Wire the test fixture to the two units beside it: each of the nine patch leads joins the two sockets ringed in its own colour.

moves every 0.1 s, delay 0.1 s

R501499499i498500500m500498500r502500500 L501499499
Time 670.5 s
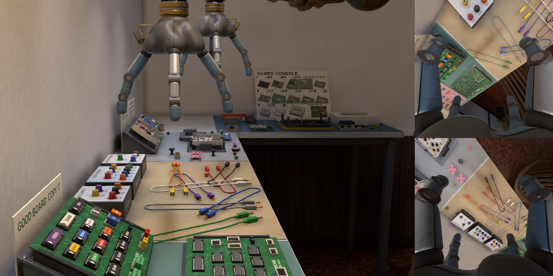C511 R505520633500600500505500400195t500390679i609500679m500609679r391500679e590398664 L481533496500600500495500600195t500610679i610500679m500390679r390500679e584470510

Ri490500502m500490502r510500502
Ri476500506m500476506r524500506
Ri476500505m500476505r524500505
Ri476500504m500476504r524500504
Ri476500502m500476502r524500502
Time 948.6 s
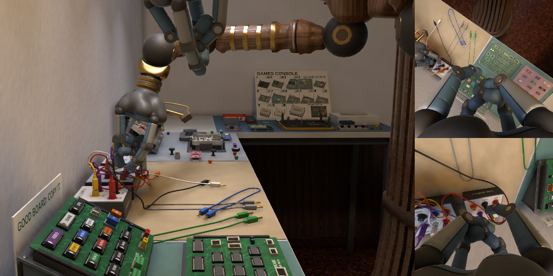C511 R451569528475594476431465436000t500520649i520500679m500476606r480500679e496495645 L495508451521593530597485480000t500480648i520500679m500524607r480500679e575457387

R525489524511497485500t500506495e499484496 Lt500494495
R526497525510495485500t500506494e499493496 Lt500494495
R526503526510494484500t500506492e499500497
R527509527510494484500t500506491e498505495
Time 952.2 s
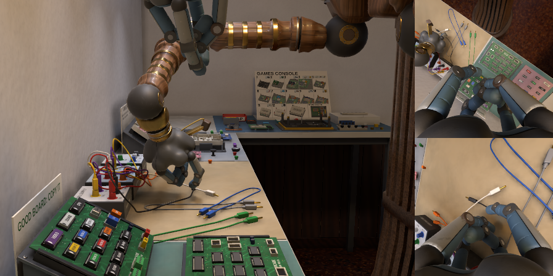C511 R484590554529581551461559430000t500520647i520500679m500476607r480500679e490494612 L494509451521593530597485480000t500480650i520500679m500524608r480500679e574457387

R501499501t500506494 Lt500494491
hold
Rt500506495 Lt500494494
R501499501500501500500t500505495
R502497502499504501500 Lt500494495
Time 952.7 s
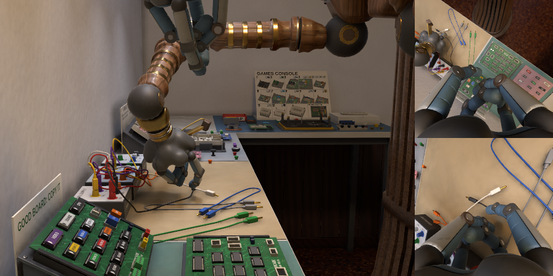C511 R484590554529581552461559429000t500520650i520500679m500476606r480500679e490494612 L495509451521593530597485480000t500480649i520500679m500524607r480500679e574457387

R502495502498508502500
R502493503497512502500t500506491 Lt500494494
R502492504497515502500
R503493504498516501500e501498517 Lt500494491
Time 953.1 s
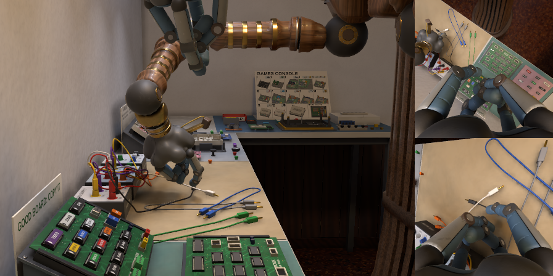C511 R484588555534583545450556434000t500520648i520500679m500476607r480500679e490493618 L494509451521593530597485480000t500480650i520500679m500524608r480500679e574457387

R504494505498517501500t500506493e502498516 Le496500501
R504495505498518501500e502501518
R504495505499518501500t500506494e503502519 Lt500494493
R504496505499518501500t500506495e503501518
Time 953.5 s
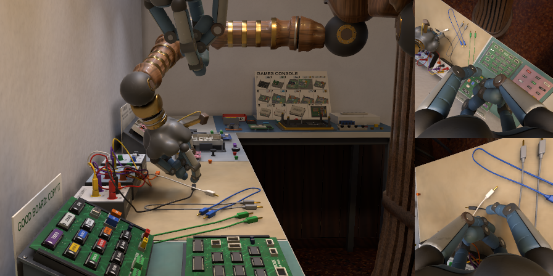C511 R486586556542585532433553449000t500520648i520500679m500476607r480500679e491492627 L494509451521593530597485480000t500480648i520500679m500524607r480500679e575456387

R504497506499518501500t500505495 Lt500494494
R504497506499517501500 Lt500494494
R504498506499517500500t500506494 Lt500494495
R504499506500518500500t500506492
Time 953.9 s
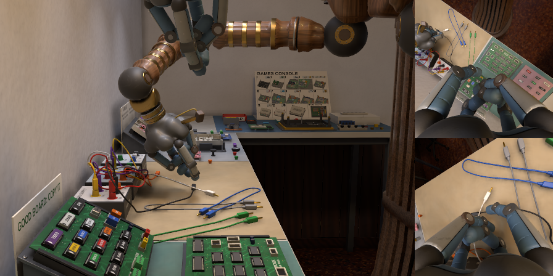C511 R488584557548586519421552468000t500520649i520500679m500476607r480500679e493492637 L495509451521593530597485480000t500480650i520500679m500524607r480500679e575456387

R505499505500518500500t500506491e504502520
R505499506499518500500e506501521 Lt500493491
R504500506499518500500t500506493e506502522
R504501506500517500500e507504521 Lt500494491
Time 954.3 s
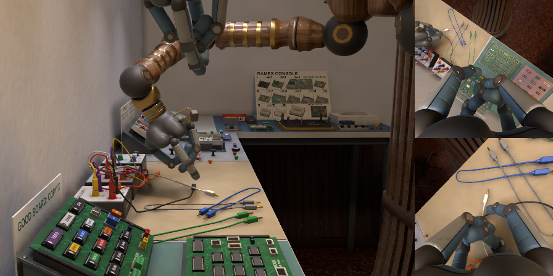C511 R489584559551586505415551491000t500520647i520500679m500476607r480500679e496492647 L494509451521593530597485480000t500480649i520500679m500524608r480500679e575456387

R504501506500517499500t500506494e507505520
R504501505499518499500t500506494e508504521 Lt500494493
R504501505499518499500t500505495e509503521 Lt500494494
R504502505499518499500 Lt500494495
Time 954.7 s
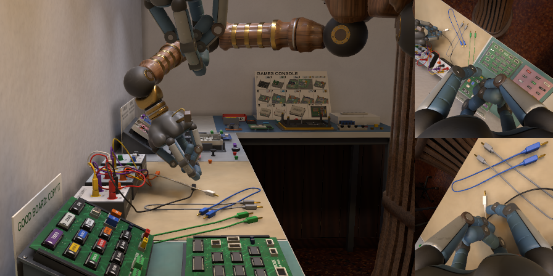C511 R491585560552585493415552512000t500520649i520500679m500476606r480500679e499493654 L494509451521593530597485480000t500480648i520500679m500524607r480500679e575456387

R504503505499518499500
R504503505499518499500t500506492 Lt500494494
R503504505499517498500t500506491
R503504505499517498500e512503520 Lt500494491
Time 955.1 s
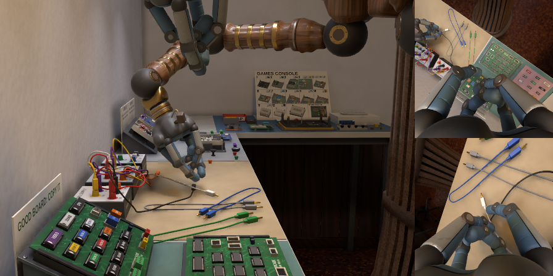C511 R492587562548584477424554537000t500520649i520500679m500476607r480500679e506495667 L495509451521593530597485480000t500480650i520500679m500524608r480500679e575456387

R503504505499518499500t500506493e512501519
R503504504499517499500e512504518 Lt500494491
R503504504498515499500t500506494e512505517
R503504504498512499500t500506494e511505515
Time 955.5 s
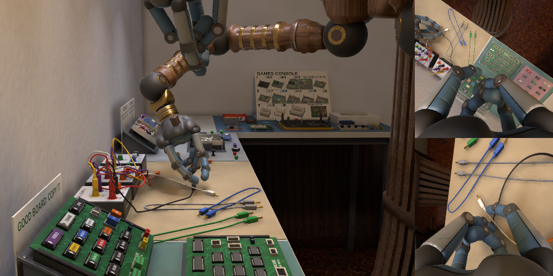C511 R493589563543583464437556554000t500520648i520500679m500476607r480500679e512495675 L495509451521593530597485480000t500480648i520500679m500524607r480500679e575457387

R502503503499509499500t500505495 Lt500494494
R502502501499505500500 Lt500494495
Lt500494495
R501499501500501500500t500506492
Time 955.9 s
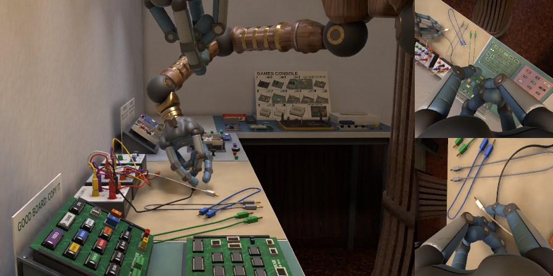C511 R493590563539582458444558560000t500520649i520500679m500476607r480500679e514496678 L494509451521593530597485480000t500480650i520500679m500524607r480500679e575456387

Rt500506491
Rt500506492 Lt500494491
hold
R503501498499499499500
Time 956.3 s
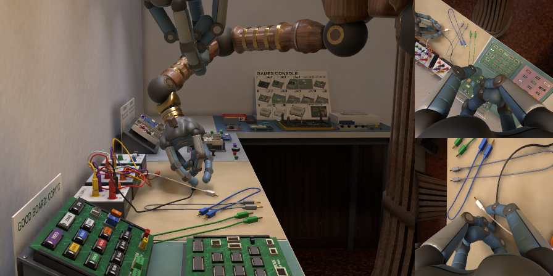C511 R493590563539582457445557561000t500520648i520500679m500476607r480500679e514496679 L494509451521593530597485480000t500480648i520500679m500524608r480500679e575456387

R509503492497498497500t500506494 Lt500494493
R514505488496498496500t500506494
R515509489496498496500t500506495 Lt500494494
R512510491496498497500t500505495 Lt500494494
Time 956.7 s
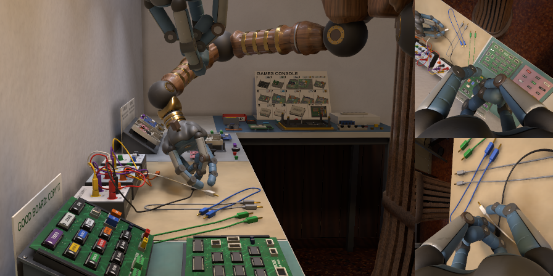C511 R498592558544577455446563556000t500520650i520500679m500476607r480500679e514503677 L494509451521593530597485480000t500480649i520500679m500524607r480500679e575456387

R506509496t500506494 Lt500494495
R502507500t500506491
R501504501
R501502501 Lt500494491
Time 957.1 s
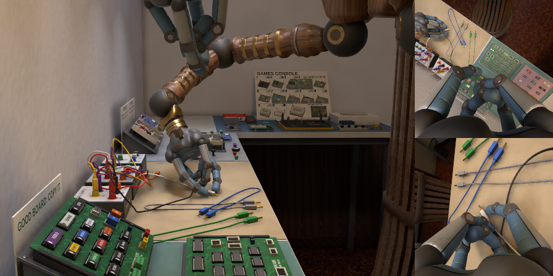C511 R499596557546576454447565554000t500520649i520500679m500476607r480500679e514506677 L494509451521593530597485480000t500480650i520500679m500524608r480500679e575456387

R501501501
Ri500501501r500501501 Lt500494491
Rt500506495i500502501r500502501
Ri500503501r500503501 Lt500494494
Rt500506495i487502496r513502496
Ri480501488r520501488 Lt500494495
Ri482501489r518501489
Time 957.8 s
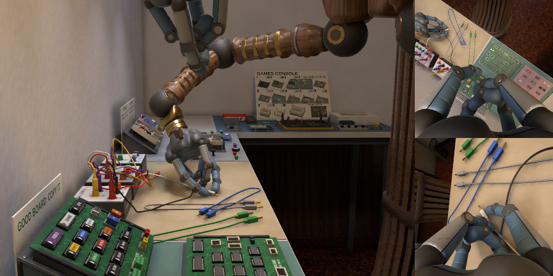C511 R499596557546576454447565554000t500520650i514500678m500476607r486500678e514507677 L495509451521593530597485480000t500480650i520500679m500524607r480500679e575456387

Rt500506491i487501491r512501491 Lt500494494
Rr512501492
Rr512501493 Lt500494491
Ri488501493
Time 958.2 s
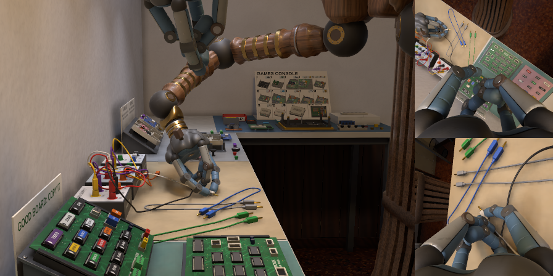C511 R499596557546576454447565554000t500520648i513500676m500476607r487500676e514507677 L495509451521593530597485480000t500480650i520500679m500524608r480500679e575456387

hold
Rt500506495 Lt500494493
hold
Lt500494494
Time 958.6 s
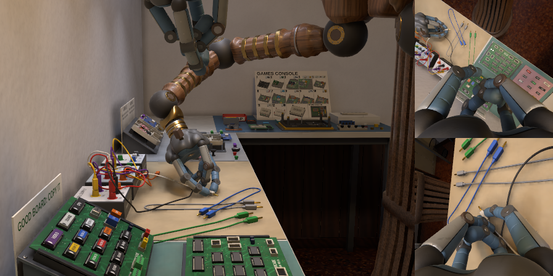C511 R499596557546576454447565554000t500520650i513500676m500476607r487501676e514507677 L495509451521593530597485480000t500480648i520500679m500524607r480500679e575456387

Lt500494494
Lt500494495
hold
hold
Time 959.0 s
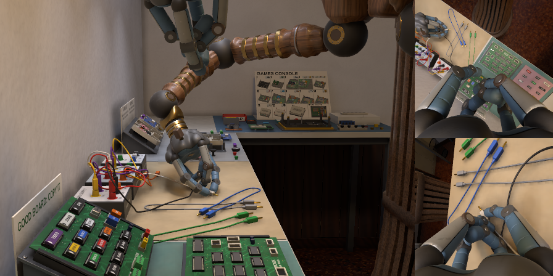C511 R499596557546576454447565554000t500520650i513501676m500476607r487501676e514507677 L495509451521593530597485480000t500480651i520500679m500524608r480500679e575456387

R501493501502498502500e495490495 Lt500494491
R501486502504496504500e492477493
R501480505505493506500 Lt500494491
R501478509506490507500
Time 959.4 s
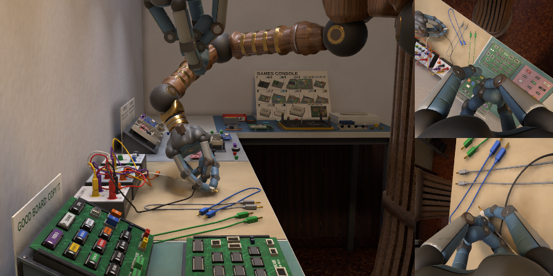C511 R499591558544581460440559554000t500520650i513501676m500476607r487501676e511498675 L494509451521593530597485480000t500480648i520500679m500524607r480500679e575456387

R500478512506487508500 Lt500494494
R500481515506485508500
R500484517505484507500 Lt500494495
R499487518504483506500e497481494
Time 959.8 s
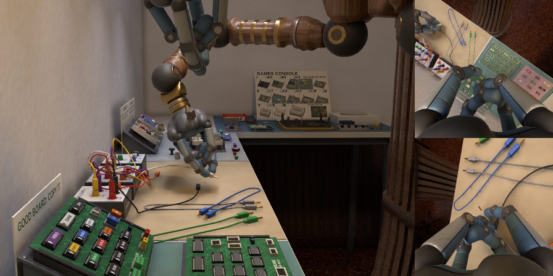C511 R499583565540589477423547543000t500520650i513501676m500476607r487501676e510486672 L495509451521593530597485480000t500480650i520500679m500524607r480500679e575456387

R499489518503483506500e498481494 Lt500494494
R499490518503483506500
R498491518502483506500 Lt500494491
R497491518501483506500
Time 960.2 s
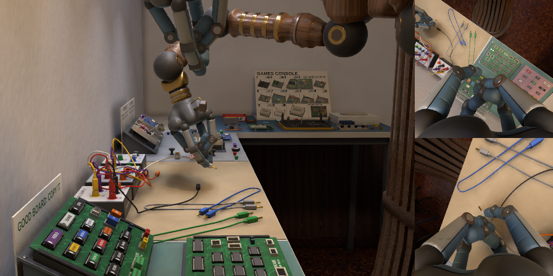C511 R498579573536593490410537523000t500520650i513501676m500476607r487501676e510478671 L494509451521593530597485480000t500480650i520500679m500524608r480500679e575457387

R497492518501483506500
R497493517501483507500e502487499 Lt500494493
R496493516501483507500
R496493515501484507500 Lt500494494
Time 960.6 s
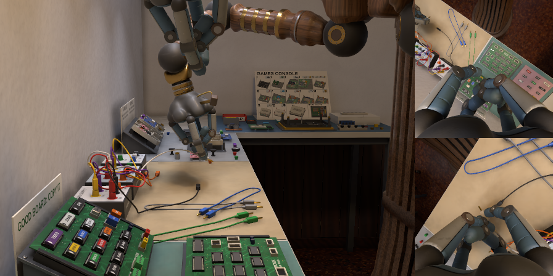C511 R496576581528596500404528498000t500520650i513501676m500476607r487501676e512473673 L494508451521593530597485480000t500480648i520500679m500524607r480500679e575456387

R495493515500484507500 Lt500494494
R495494515499483506500 Lt500494495
R495494515499483506500e508493509
R495494515498483507500e510493510
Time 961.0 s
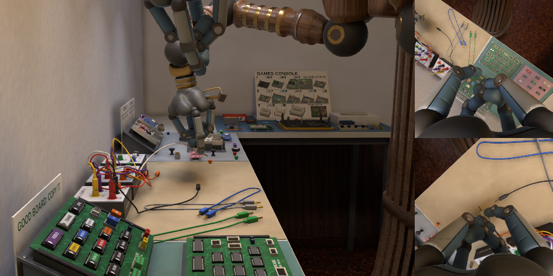C511 R493573587517598505405518473000t500520650i513501676m500476607r487501676e516469676 L494509451521593530597485480000t500480651i520500679m500524608r480500679e575456387

R494494515498484507500e511494511 Lt500494491
R493495515497484506500e512497513
R492495515497484506500 Lt500494491
R492495515496484507500
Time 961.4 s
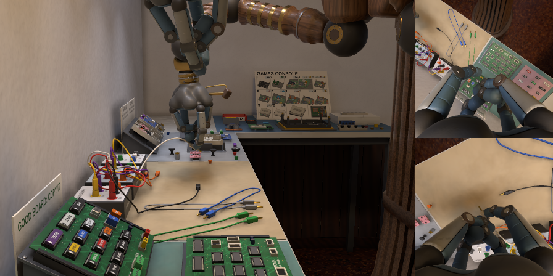C511 R489571594506600503414507449000t500520650i513501676m500476607r487501676e522467683 L495508451521593530597485480000t500480648i520500679m500524607r480500679e575456387

R491494515495484508500
R490494516494485508500 Lt500494494
R490494516493485507500 Lt500494495
R488494516493485507500e526508524 Lt500494495
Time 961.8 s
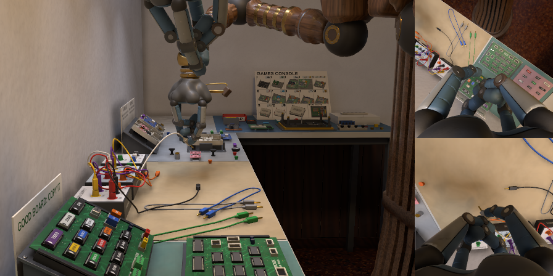C511 R484569599496600496427495432000t500520650i513501676m500476607r487501676e530468691 L495509451521593530597485480000t500480649i520500679m500524607r480500679e575456387

R486494517492486508500e528510524
R485493517490487508500e530516524
R484494517489488508500 Lt500494491
R483494517488489508500
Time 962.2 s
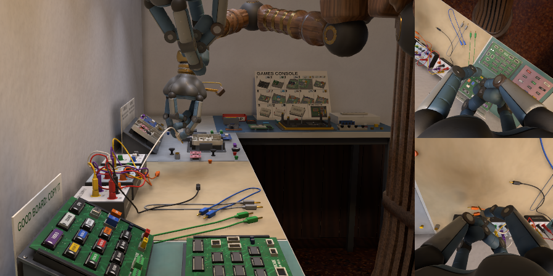C511 R476566607486597479447475419000t500520650i513501676m500476607r487501676e546475704 L495509451521593530597485480000t500480650i520500679m500524608r480500679e574457387

R481493516487489508500
R479494516487490508500 Lt500494493
R478495515486491507500
R477496513485492507500e517543508 Lt500494494
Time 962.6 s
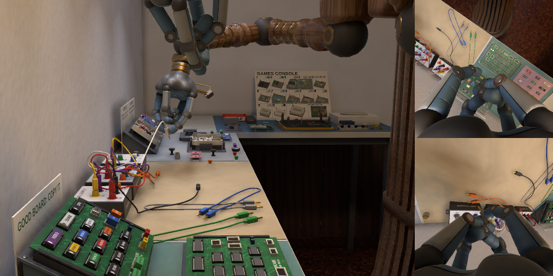C511 R467563613481588457463453420000t500520650i513501676m500476607r487501676e558491712 L495508451521593530597485480000t500480648i520500679m500524607r480500679e574457387

R476497512485493507500e513545504 Lt500494494
R474498509484494507500e505547498 Lt500494495
R472501505483496506500
R471504502483498506500
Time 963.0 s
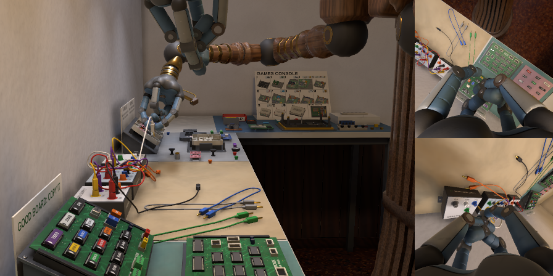C511 R454562616478573435476432431000t500520650i513501676m500476607r487501676e562512712 L495508451521593530597485480000t500480651i520500679m500524608r480500679e574457387

R471512500484500506500 Lt500494491
R475520499486500505500e495548483
R485522498491500504500e496534486 Lt500494491
R494520499496501502500e499522491
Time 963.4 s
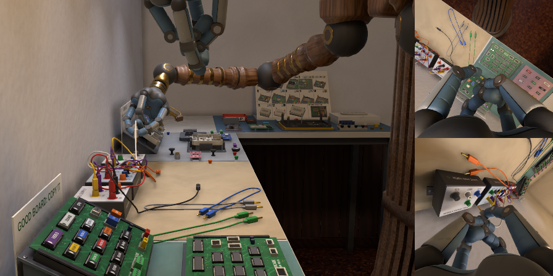C511 R443569616475557422482418446000t500520650i513501676m500476607r487501676e560531705 L494508451521593530597485480000t500480648i520500679m500524607r480500679e574456387

R499512499e501511496 Lt500494494
R501504500e499503498
R501500500e498500499 Lt500494495
Re497500499
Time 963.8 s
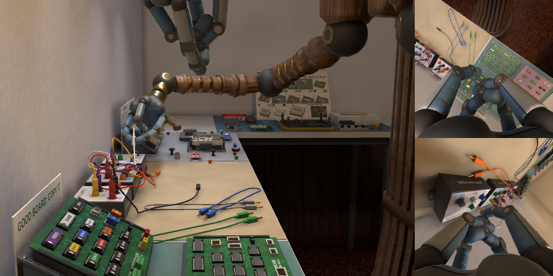C511 R443573616473556421482417447000t500520650i513501676m500476607r487501676e561534704 L495508451521593530597485480000t500480650i520500679m500524607r480500679e574456387

Lt500494494
hold
Lt500494491
hold
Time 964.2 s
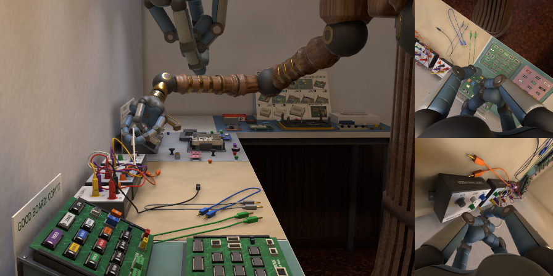C511 R443573615473556422482417447000t500520650i513501676m500476607r487501676e561534704 L494508451521593530597485480000t500480649i520500679m500524608r480500679e574456387

hold
R501499499 Lt500494493
hold
Lt500494494
Lt500494494
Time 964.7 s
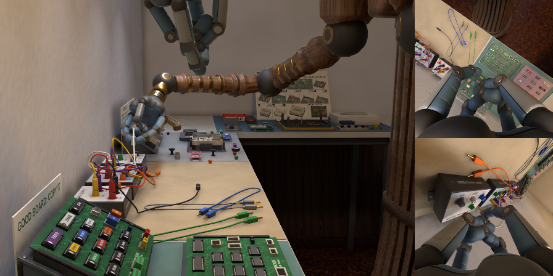C511 R443573615473556422482417447000t500520650i513501676m500476607r487501676e560534704 L494508451521593530597485480000t500480650i520500679m500524607r480500679e574456387

Lt500494495
R502499500
R502500501501499500500
R502502501502499499500 Lt500494491
R502502501503499499500
R502503501 Lt500494491
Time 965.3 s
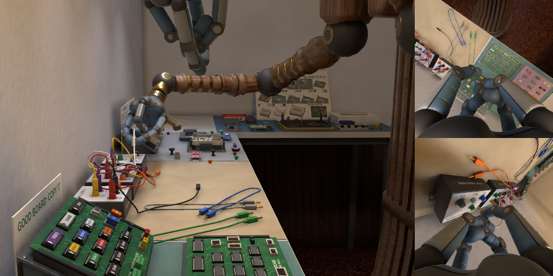C511 R443574616475558422481418445000t500520650i513501676m500476607r487501676e560533705 L494508451521593530597485480000t500480649i520500679m500524608r480500679e574456387

R501505500501500500500
R501506500 Lt500494494
R501504499
R501503500 Lt500494495
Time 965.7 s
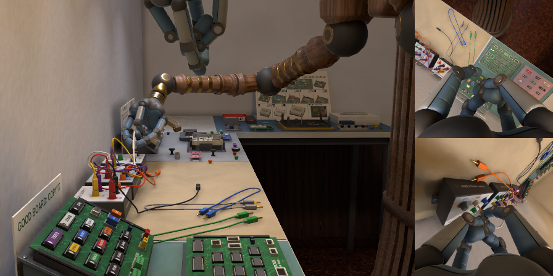C511 R443576616475559423482419444000t500520650i513501676m500476607r487501676e560534704 L494508451521593530597485480000t500480648i520500679m500524607r480500679e574456387

R501503500
R501502500 Lt500494494
hold
Lt500494491
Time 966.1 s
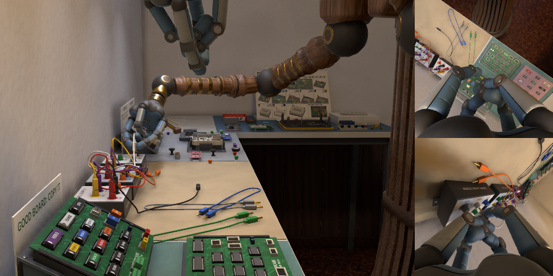C511 R443577616475559423482419444000t500520650i513501676m500476607r487502676e560534704 L495508451521593530597485480000t500480650i520500679m500524608r480500679e574456387

hold
hold
R501503500e497499499 Lt500494493
R501506500
R501507499 Lt500494494
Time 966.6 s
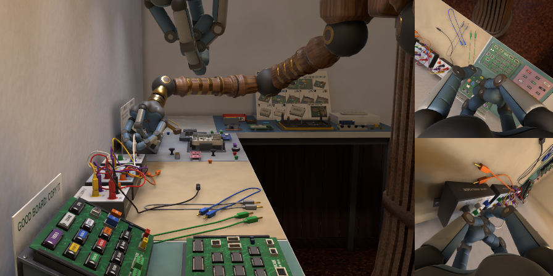C511 R443578616475559423481419444000t500520650i513502676m500476607r487502676e560534704 L495508451521593530597485480000t500480648i520500679m500524607r480500679e574456387

R501508499 Lt500494494
R501508499 Lt500494495
R500507499
R501505499
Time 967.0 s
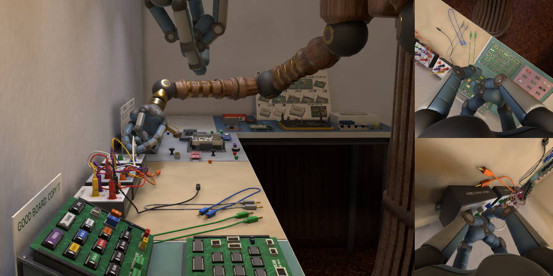C511 R443581616475559423481419444000t500520650i513504676m500476607r487504676e560536703 L495508451521593530597485480000t500480651i520500679m500524608r480500679e574456387

R501505499 Lt500494491
hold
Lt500494491
R501502498
R501501498
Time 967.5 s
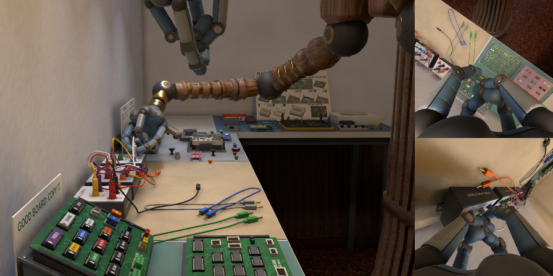C511 R443581616475559423481419444000t500520650i513505676m500476607r487505676e560537703 L494508451521593530597485480000t500480648i520500679m500524607r480500679e574456387

Lt500494494
Lt500494495
Lt500494495
hold
Rt500506491i509500500r492500500
Rr490500500 Lt500494491
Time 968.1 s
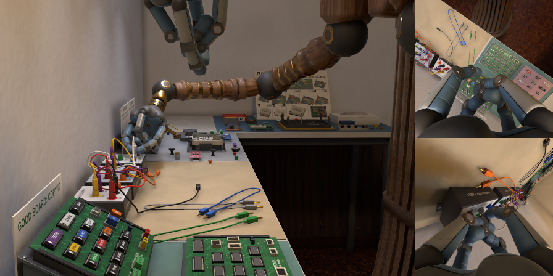C511 R443581616475559423481419444000t500520649i513504675m500476607r486504676e560537703 L495508451521593530597485480000t500480650i520500679m500524608r480500679e574456387

Rt500506492i510500500
Ri510499501r490499500
Rt500506495i503498502r497498502 Lt500494493
Rt500505495i499497503r502497503
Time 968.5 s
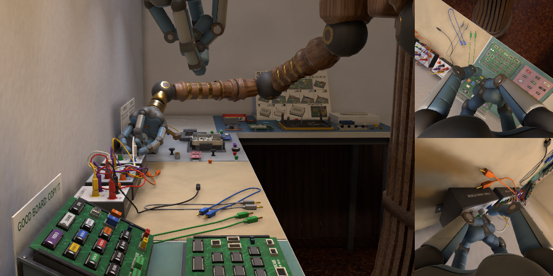C511 R443582615475559423481419444000t500520649i524503676m500476607r475504676e560537703 L494508451521593530597485480000t500480648i520500679m500524607r480500679e574456387

Ri495497502r506497502 Lt500494494
Rt500506494i496498502r505498502 Lt500494494
Lt500494495
Rt500506493
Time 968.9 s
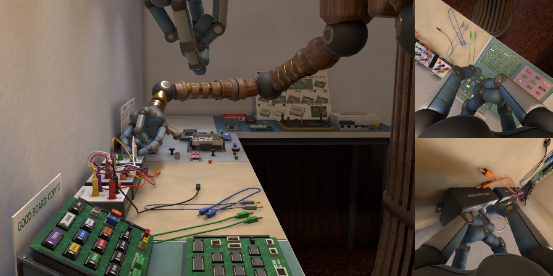C511 R443582615475559423481419444000t500520651i521501679m500476607r480501679e560537703 L494508451521593530597485480000t500480650i520500679m500524607r480500679e574456387

Rt500506492
Rr500499500 Lt500494491
hold
R501498501 Lt500494491
R503492506t500506495
R505484512501500499500e501486507 Lt500494494
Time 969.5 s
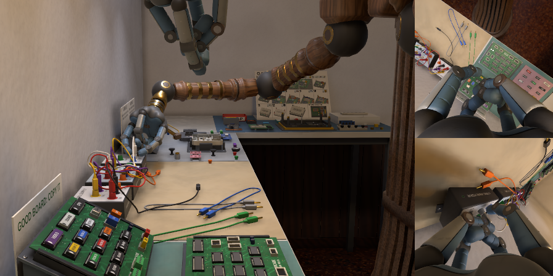C511 R443581616475559423481419444000t500520650i520501679m500476607r480500679e561536703 L494508451521593530597485480000t500480648i520500679m500524607r480500679e574456387

R507474519504500499500t500506494
R509468522508500498500t500506491 Lt500494495
R512469517512500496500
R514474509515499495500e491448510 Lt500494494
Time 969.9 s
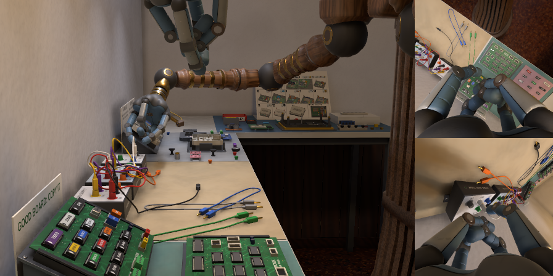C511 R447570624476566429479425437000t500520649i520501679m500476607r480500679e562522709 L495508451521593530597485480000t500480650i520500679m500524607r480500679e574457387

R515482496516498495500t500506493e485446505
R517490484517497495500 Lt500494491
R518496477517496495500t500506494
R519499474517496495500t500505495
